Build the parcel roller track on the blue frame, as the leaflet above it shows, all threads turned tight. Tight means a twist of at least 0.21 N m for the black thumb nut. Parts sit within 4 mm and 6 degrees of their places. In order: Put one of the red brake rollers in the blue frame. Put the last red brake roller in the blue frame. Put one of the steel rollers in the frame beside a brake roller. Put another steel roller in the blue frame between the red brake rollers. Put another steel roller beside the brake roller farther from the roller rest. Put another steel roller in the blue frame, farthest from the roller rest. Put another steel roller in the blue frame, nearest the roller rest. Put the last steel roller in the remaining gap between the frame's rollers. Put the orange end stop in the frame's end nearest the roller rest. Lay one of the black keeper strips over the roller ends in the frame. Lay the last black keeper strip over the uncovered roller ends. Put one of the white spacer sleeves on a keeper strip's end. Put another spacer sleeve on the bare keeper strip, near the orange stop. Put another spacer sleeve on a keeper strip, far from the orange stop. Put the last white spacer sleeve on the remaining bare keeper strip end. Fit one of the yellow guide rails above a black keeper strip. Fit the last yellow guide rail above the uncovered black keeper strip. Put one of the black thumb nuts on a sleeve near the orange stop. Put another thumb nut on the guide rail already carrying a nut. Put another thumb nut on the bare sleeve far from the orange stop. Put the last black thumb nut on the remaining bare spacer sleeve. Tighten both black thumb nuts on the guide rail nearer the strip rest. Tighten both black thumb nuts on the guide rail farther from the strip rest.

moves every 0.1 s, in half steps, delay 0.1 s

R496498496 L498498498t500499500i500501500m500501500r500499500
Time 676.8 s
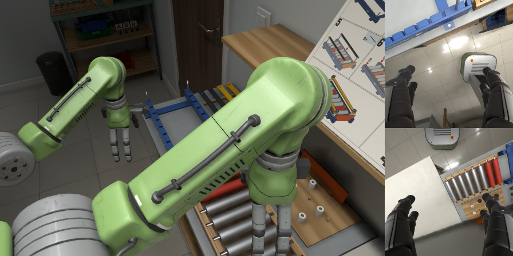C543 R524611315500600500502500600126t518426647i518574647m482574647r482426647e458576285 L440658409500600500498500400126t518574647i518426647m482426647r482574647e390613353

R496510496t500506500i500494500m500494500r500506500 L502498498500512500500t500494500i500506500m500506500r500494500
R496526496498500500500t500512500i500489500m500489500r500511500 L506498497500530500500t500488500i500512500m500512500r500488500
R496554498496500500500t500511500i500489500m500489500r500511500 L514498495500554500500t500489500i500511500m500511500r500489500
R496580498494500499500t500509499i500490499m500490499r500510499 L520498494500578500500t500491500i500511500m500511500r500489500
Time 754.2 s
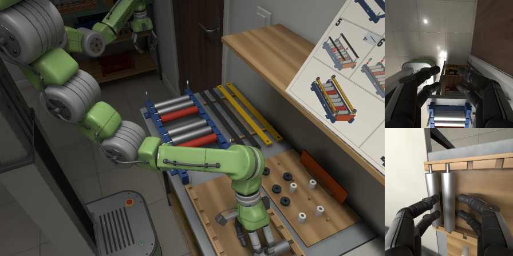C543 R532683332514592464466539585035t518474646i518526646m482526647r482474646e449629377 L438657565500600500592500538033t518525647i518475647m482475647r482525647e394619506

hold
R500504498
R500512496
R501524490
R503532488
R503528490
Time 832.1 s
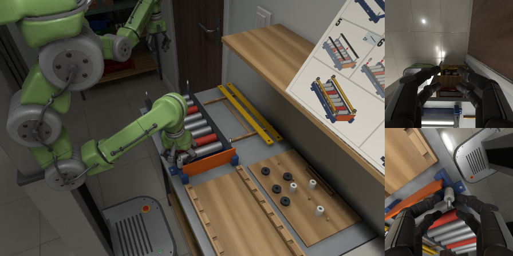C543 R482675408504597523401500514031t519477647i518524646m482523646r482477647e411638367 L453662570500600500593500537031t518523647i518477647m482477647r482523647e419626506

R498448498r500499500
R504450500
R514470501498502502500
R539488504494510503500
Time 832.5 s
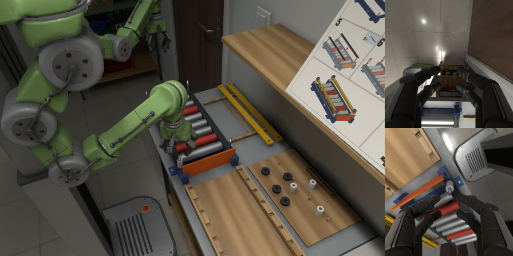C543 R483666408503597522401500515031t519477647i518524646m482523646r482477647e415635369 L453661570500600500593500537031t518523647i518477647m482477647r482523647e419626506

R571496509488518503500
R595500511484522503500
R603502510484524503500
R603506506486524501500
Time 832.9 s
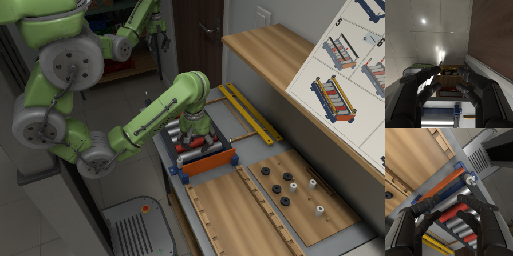C543 R502666410503599511405499530031t519477647i518524646m482523646r482476647e435635376 L453662570500600500593500537031t518523647i518477647m482477647r482523647e419626506

R602512500486526497500
R602516491489526495500
R599520481495526492500
R596524469501528488500
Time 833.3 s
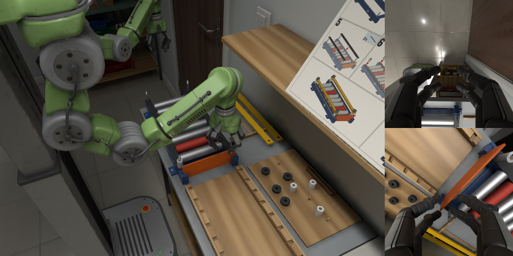C543 R525670409505600503412503548031t519477647i518524646m482523646r482476647e454635383 L453662570500600500593500537031t518523647i518477647m482477647r482523647e419626506

R593528459507528485500
R590528451511528485500
R589528445513528485500
R589526445515528485500
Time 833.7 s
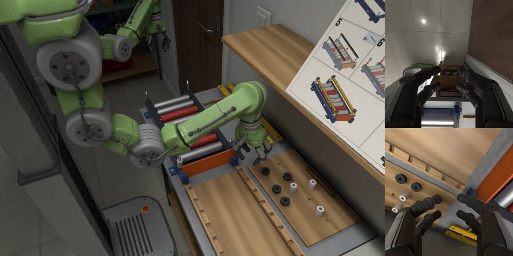C543 R545676400515599507425507566031t519477647i518524646m482523646r482476647e464639382 L453662570500600500593500537031t518523647i518477647m482477647r482523647e419626506

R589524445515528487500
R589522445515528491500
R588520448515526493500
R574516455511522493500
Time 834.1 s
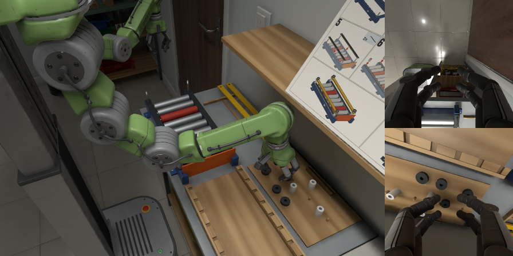C543 R565681389523596514440503580031t519477647i518524646m482523646r482476647e476636378 L453661570500600500593500537031t518523647i518477647m482477647r482523647e419626506

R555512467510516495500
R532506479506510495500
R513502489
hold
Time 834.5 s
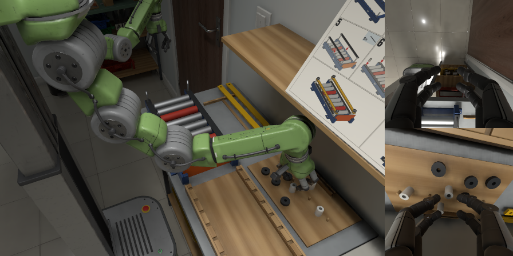C543 R574682384526595516447501585031t519477647i518524646m482523646r482476647e481634376 L453661570500600500593500537031t518523647i518477647m482477647r482523647e419626506

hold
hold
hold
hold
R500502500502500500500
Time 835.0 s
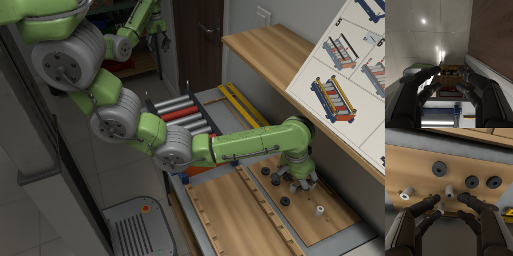C543 R574682384526595515447501585031t519477647i518524646m482523646r482476647e481634376 L453661570500600500593500537031t518523647i518477647m482477647r482523647e419626506

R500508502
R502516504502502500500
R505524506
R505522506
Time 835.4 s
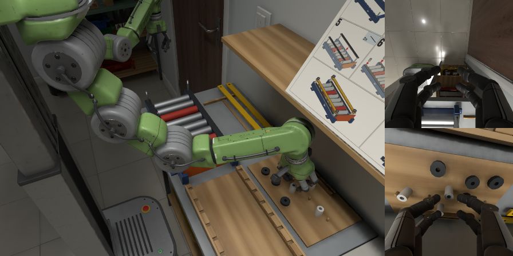C543 R575685385526595517447500585031t519477647i518524646m482523646r482476647e481634376 L453661570500600500593500537031t518523647i518477647m482477647r482523647e419626506

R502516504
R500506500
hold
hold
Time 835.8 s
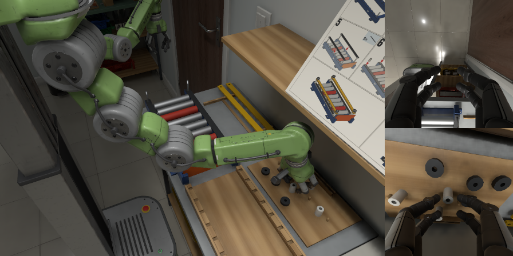C543 R575688386526595517447500585031t519477647i518524646m482523646r482476647e482634376 L453661570500600500593500537031t518523647i518477647m482477647r482523647e419626506

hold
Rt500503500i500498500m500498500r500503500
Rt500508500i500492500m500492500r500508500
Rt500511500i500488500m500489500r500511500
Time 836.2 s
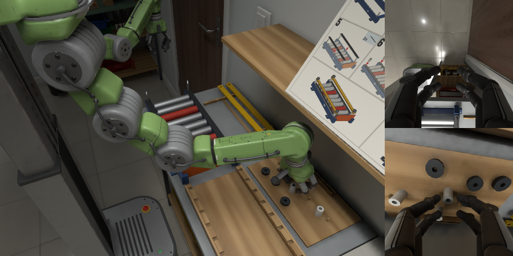C543 R575688385527595516447500585025t519480647i518521646m482521646r482479647e482634376 L453661570500600500593500537031t518523647i518477647m482477647r482523647e419626506

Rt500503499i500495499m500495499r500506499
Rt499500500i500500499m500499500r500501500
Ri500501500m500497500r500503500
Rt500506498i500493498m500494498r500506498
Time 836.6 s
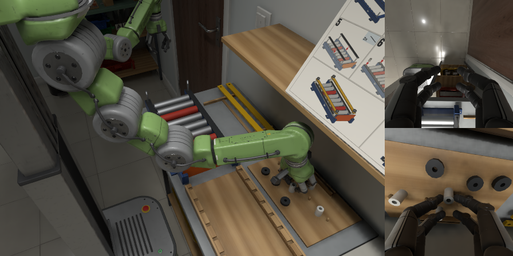C543 R575688385527595516447500585018t518483647i518517646m482515646r482485647e482634376 L453661570500600500593500537031t518523647i518477647m482477647r482523647e419626506

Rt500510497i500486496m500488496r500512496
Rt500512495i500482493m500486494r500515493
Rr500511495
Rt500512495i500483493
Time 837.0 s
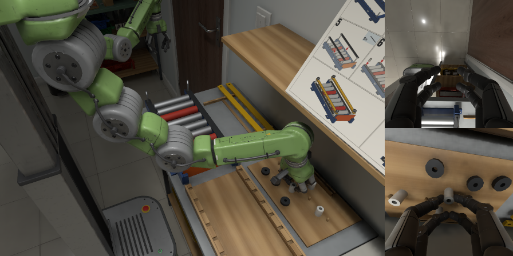C543 R575688385527595516447500585013t518486646i518515646m482506643r482494643e482634376 L453661570500600500593500537031t518523647i518477647m482477647r482523647e419626506

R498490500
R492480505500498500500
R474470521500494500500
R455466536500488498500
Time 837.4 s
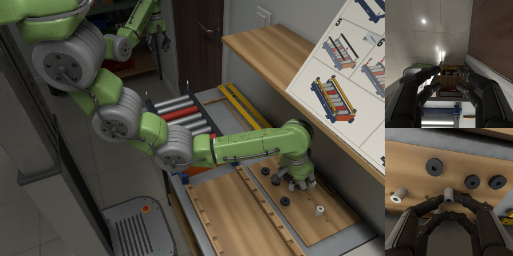C543 R573685388526595517446500584013t518486646i518515646m482506643r482494643e480635377 L453661570500600500593500537031t518523647i518477647m482477647r482523647e419626506

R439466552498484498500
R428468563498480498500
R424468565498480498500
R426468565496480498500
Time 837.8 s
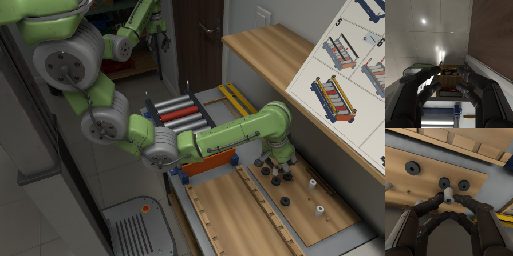C543 R559677400526595518435503576013t518486646i518515646m482506643r482494643e468639380 L453661570500600500593500537031t518523647i518477647m482477647r482523647e419626506

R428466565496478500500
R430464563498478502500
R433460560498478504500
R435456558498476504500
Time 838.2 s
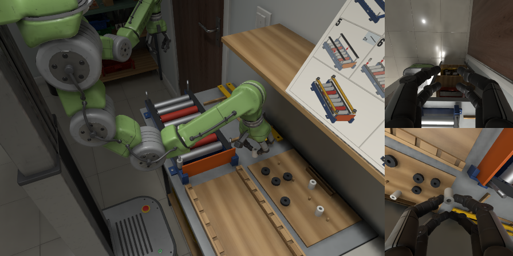C543 R543669414523595520424505564013t518486646i518515646m482506643r482494643e460640383 L453662570500600500593500537031t518523647i518477647m482477647r482523647e419626506

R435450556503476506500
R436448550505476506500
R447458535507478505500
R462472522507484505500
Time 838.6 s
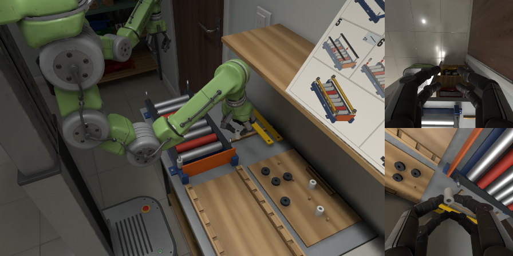C543 R531660424518595524415502552013t518486646i518515646m482506643r482494643e458638385 L453662570500600500593500537031t518523647i518477647m482477647r482523647e419626506

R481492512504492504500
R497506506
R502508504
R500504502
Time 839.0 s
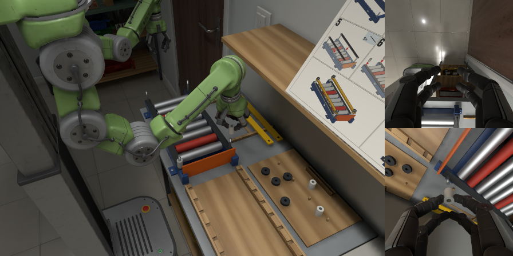C543 R528659427514595527412500548013t518486646i518515646m482506643r482494643e457638385 L453662570500600500593500537031t518523647i518477647m482477647r482523647e419626506

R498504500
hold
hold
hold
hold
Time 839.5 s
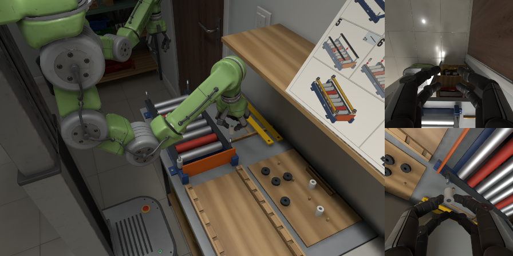C543 R528660428514595527412499547013t518486646i518515646m482506643r482494643e457638385 L453662570500600500593500537031t518523647i518477647m482477647r482523647e419626506

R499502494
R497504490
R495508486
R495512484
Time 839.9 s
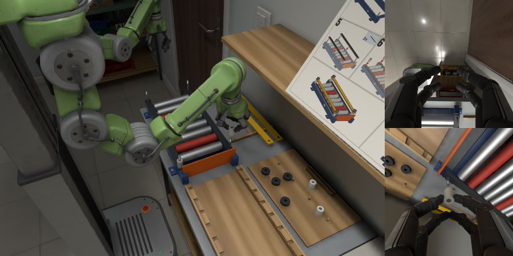C543 R528661426514595527412499547013t518486646i518515646m482506643r482494643e456639384 L453662570500600500593500537031t518523647i518477647m482477647r482523647e419626506

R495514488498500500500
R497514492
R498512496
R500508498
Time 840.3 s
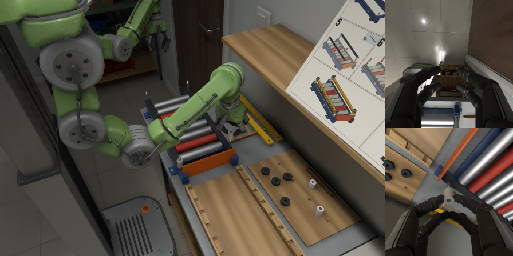C543 R527664425514595527412500547013t518486646i518515646m482506643r482494643e454640384 L453662570500600500593500537031t518523647i518477647m482477647r482523647e419626506

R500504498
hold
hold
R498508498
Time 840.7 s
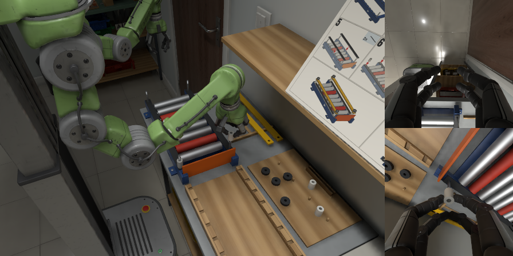C543 R527665425514595526412500547013t518486646i518515646m482506643r482494643e454640384 L453662570500600500593500537031t518523647i518477647m482477647r482523647e419626506

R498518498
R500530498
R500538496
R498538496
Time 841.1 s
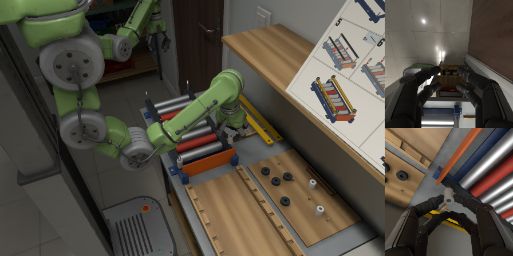C543 R527671425514595526412500547013t518486646i518515646m482506643r482494643e452642383 L453662570500600500593500537031t518523647i518477647m482477647r482523647e419626506

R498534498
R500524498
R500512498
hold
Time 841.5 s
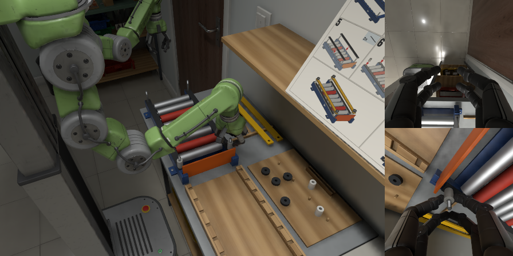C543 R527677425514595527412500547013t518486646i518515646m482506643r482494643e451643382 L453662570500600500593500537031t518523647i518477647m482477647r482523647e419626506

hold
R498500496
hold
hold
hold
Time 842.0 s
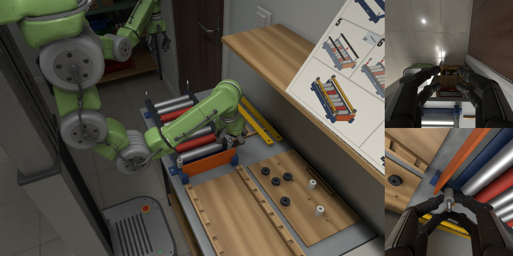C543 R527677425514595526412500547013t518486646i518515646m482506643r482494643e450643382 L453662570500600500593500537031t518523647i518477647m482477647r482523647e419626506

Rt500506498i500491497m500496498r500504498
R500498498t500501500i500499500m500499500r500501500
Rt500499500i500501500m500501500r500499500
Rt500499500i500501500m500502500r500498500
Rt500498500i500502500m500502500r500498500
Rt500497500i500502500m500503500r500497500
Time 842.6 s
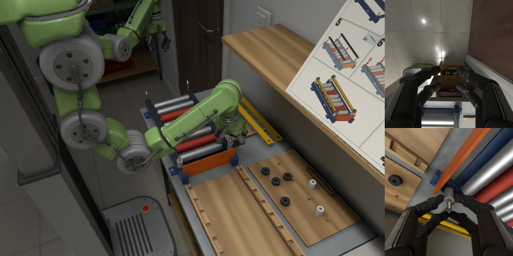C543 R527677425514595526412500547018t518484647i518517647m482508644r482492644e451643382 L453662570500600500593500537031t518523647i518477647m482477647r482523647e419626506

Rt500493500i500507500m500511502r500489502
Ri500505500m500512502r500487502
Rm500511502r500489502
Rr500493501
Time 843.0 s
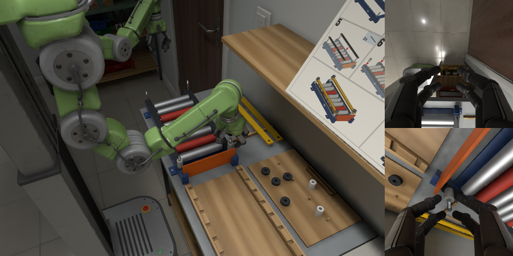C543 R527677425514595526412500547030t518477647i518523647m482518645r482482645e451643382 L453662570500600500593500537031t518523647i518477647m482477647r482523647e419626506

hold
Rm500502501
R498492498
R498480498
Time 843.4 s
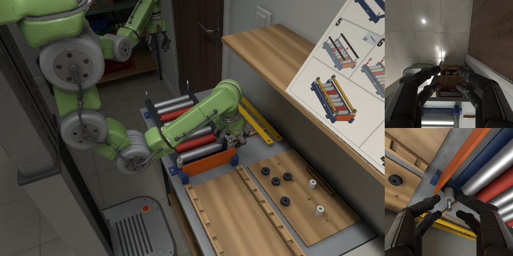C543 R527677425514595526412500547031t518477647i518523647m482523646r482477646e451643382 L453662570500600500593500537031t518523647i518477647m482477647r482523647e419626506

R500464498
R500448498
R502450496
R507466491498504500500
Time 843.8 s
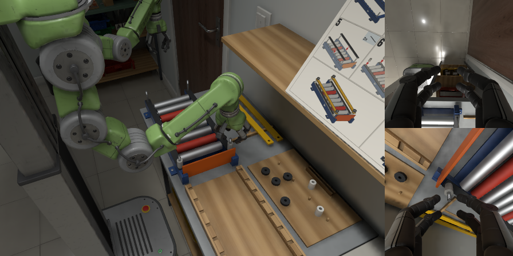C543 R527668425514595527412500547031t518477647i518523647m482523647r482477646e453641383 L453662570500600500593500537031t518523647i518477647m482477647r482523647e419626506

R520482482494512499500
R536494473487520495500
R546506458487524495500
R555514443491526495500
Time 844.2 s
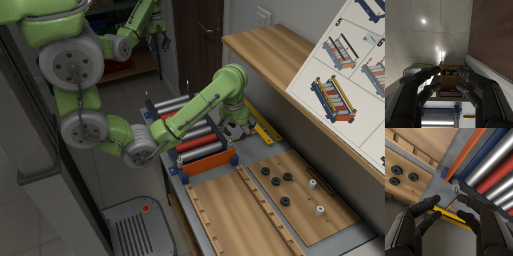C543 R533665420519596519418505557031t518477647i518523647m482523647r482477646e458639384 L453662570500600500593500537031t518523647i518477647m482477647r482523647e419626506

R560522430495526492500
R559528426499524494500
R557528424502522496500
R559528424502520496500
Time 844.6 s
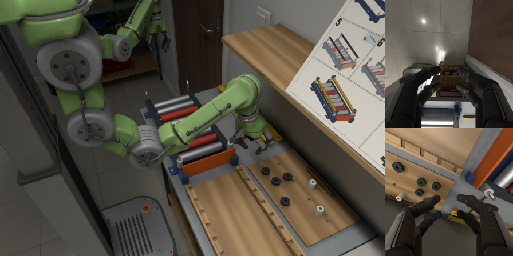C543 R547670405524596513430509571031t518477647i518523647m482523647r482477646e462640382 L453662570500600500593500537031t518523647i518477647m482477647r482523647e419626506

R561528426502520498500
R563526426504520500500
R565522426504520500500
R568518427504518502500
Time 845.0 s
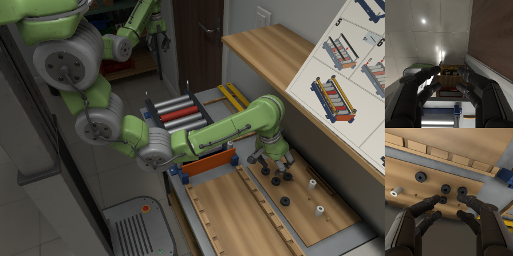C543 R561676389526596511441507581031t518477647i518523647m482523647r482477646e472638378 L453662570500600500593500537031t518523647i518477647m482477647r482523647e419626506

R568516429502518504500
R570514431502518504500
R570512433503518506500
R570512433503518506500
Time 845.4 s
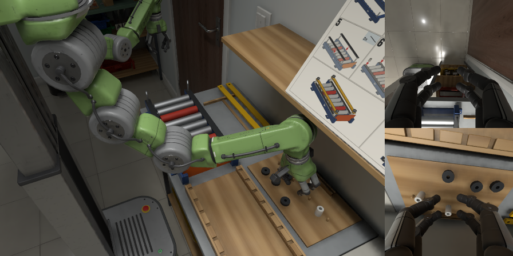C543 R576680374524597510453503588031t518477647i518523647m482523647r482477646e487630373 L453661570500600500593500537031t518523647i518477647m482477647r482523647e419626506

R561508442500514504500
R544504458500510504500
R524502476500506502500
R509500489
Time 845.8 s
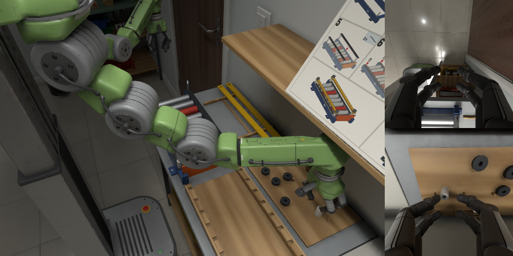C543 R588682363520598509461500592031t518477647i518523647m482523647r482477646e499620368 L453661570500600500593500537031t518523647i518477647m482477647r482523647e419626506

hold
hold
hold
hold
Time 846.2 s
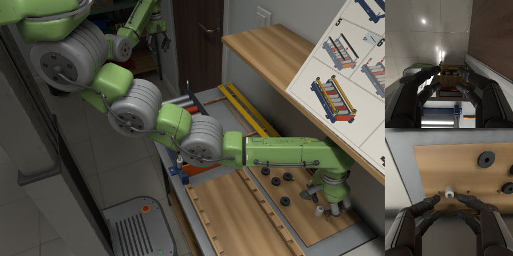C543 R589682362521597509462500592031t518477647i518523647m482523647r482477646e499620368 L453661570500600500593500537031t518523647i518477647m482477647r482523647e419626506

hold
hold
R496498500
hold
hold
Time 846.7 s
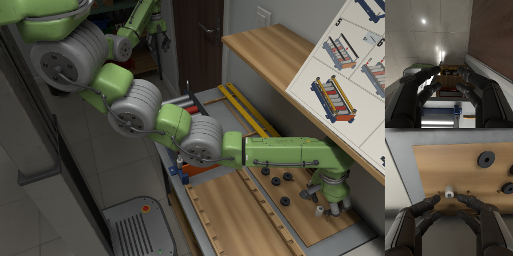C543 R589683363521597508462500592031t518477647i518523647m482523647r482477646e499620368 L453661570500600500593500537031t518523647i518477647m482477647r482523647e419626506

hold
R498502502500502500500
R498508502
R500516504
R502524504
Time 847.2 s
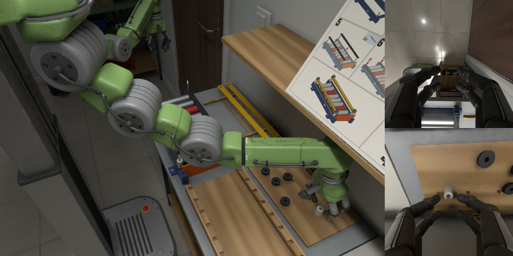C543 R589685363521597508462500593031t518477647i518523647m482523647r482477646e499620368 L453661570500600500593500537031t518523647i518477647m482477647r482523647e419626506

R502522502
R502516500
R500506500
hold
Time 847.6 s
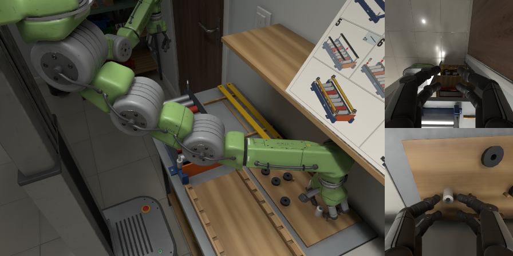C543 R590689364521597508462500593031t518477647i518523647m482523647r482477646e500619368 L453661570500600500593500537031t518523647i518477647m482477647r482523647e419626506

hold
hold
Rt500503500i500497500m500497500r500502501
Rt500509500i500491500m500491500r500507501
Rt500511500i500489500m500489500r500511500
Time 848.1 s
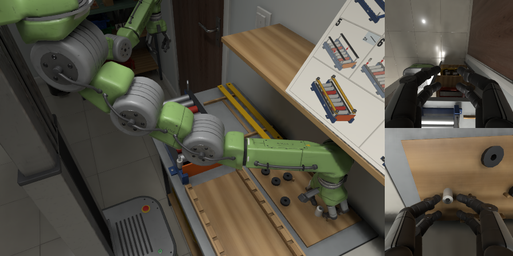C543 R590689364521597508462500593024t518480647i518520647m482520647r482479647e500619368 L453661570500600500593500537031t518523647i518477647m482477647r482523647e419626506

Rt500504499i500494498m500494498r500506498
Rt501506497i500489496m500489496r500510496
Rt501510495i500483493m500486494r500513494
Rt500511495i500485494m500488495
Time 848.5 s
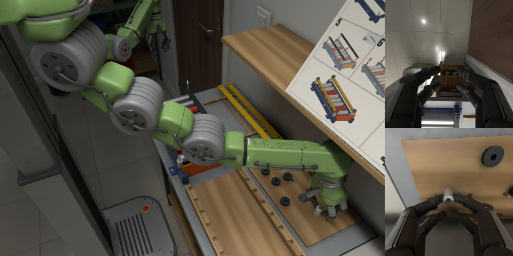C543 R590689364521597508462500593015t518484646i518515646m482510644r482489644e500619368 L453661570500600500593500537031t518523647i518477647m482477647r482523647e419626506

Rt500512496i500484494m500492497r500508497
hold
R496490500
R491480507
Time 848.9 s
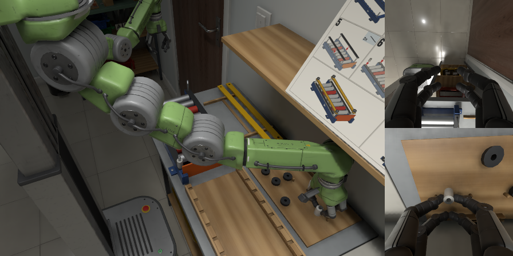C543 R590688364521597508462500593014t519486646i518515646m482505643r482493643e500619368 L453661570500600500593500537031t518523647i518477647m482477647r482523647e419626506

R474476526500494500500
R454474548502486500500
R438478568500482500500
R429484579500480500500
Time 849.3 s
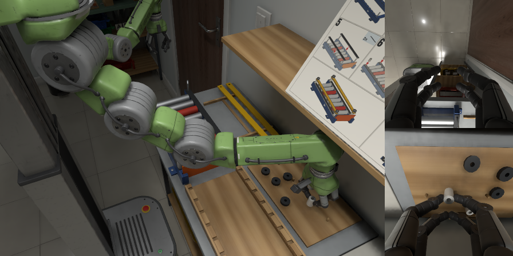C543 R581683373521597510455500589014t519486646i518515646m482505643r482493643e491627373 L453661570500600500593500537031t518523647i518477647m482477647r482523647e419626506

R425488583502478500500
R428488585502478500500
R430490585500478500500
R430490585500476500500
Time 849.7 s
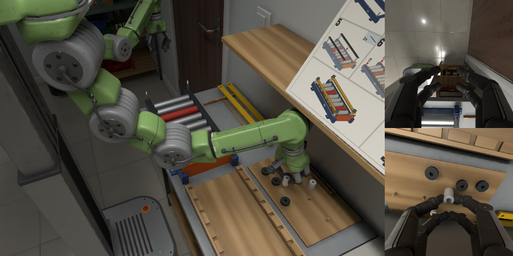C543 R566680392520597513441501581014t519486646i518515646m482505643r482493643e478635379 L453661570500600500593500537031t518523647i518477647m482477647r482523647e419626506

R430490587502476500500i501483493
R430490587502478502500
R430490585500478502500i501483493
R429488583500478500500i501483493
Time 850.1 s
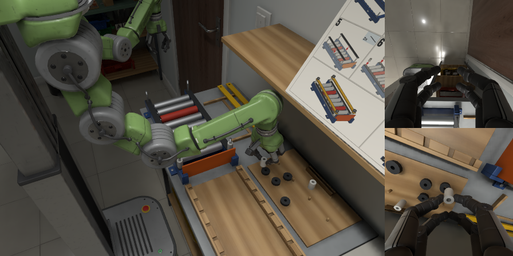C543 R551678411518597516429501570014t519486646i518515646m482505643r482493643e467639384 L453661570500600500593500537031t518523647i518477647m482477647r482523647e419626506

R431488581502478500500i502483493
R431488583502478502500i502483493
R431488581500480502500i502483493
R429486579500478502500i502483493
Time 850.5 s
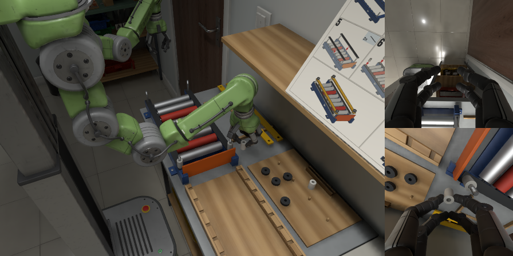C543 R535676429515597519418501558014t519486646i518515646m482505643r482493643e460640387 L453662570500600500593500537031t518523647i518477647m482477647r482523647e419626506

R429486577500478502500i502483493
R429484577502480502500i502483493
R427484575502480502500i502483493
R424484573500478500500i502483493
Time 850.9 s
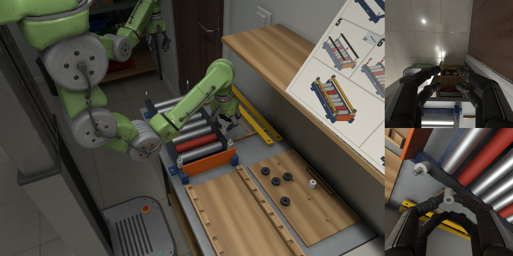C543 R520672446511597521410501544014t519486646i518515646m482505643r482493643e455640391 L453662570500600500593500537031t518523647i518477647m482477647r482523647e419626506

R422484572500478502500t499511495i502483493
R422484570500478502500i502483493
R422484568500478502500i502483493
R420482568502478502500i502483493
